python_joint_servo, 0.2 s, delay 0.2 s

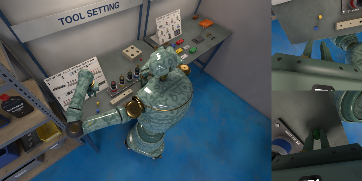R joints 95 33 -110 132 -135 92 4, 316 -111 25, 1 -1 -100, -95 32 -1, 19. L joints 128 79 -99 126 154 -130 70, 353 354 242, 0 0 -100, -43 -90 0, 24. Torso joints 317. Base. Camera -184 490 1069, 39 -40 -83, -64 -76 7
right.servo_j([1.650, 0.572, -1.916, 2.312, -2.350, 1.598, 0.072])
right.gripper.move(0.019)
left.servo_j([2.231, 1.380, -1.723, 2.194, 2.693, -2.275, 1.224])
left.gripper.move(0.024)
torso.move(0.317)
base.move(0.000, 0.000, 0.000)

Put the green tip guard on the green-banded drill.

right.servo_j([1.761, 0.581, -1.864, 2.353, -2.222, 1.624, -0.093])
right.gripper.move(0.000)
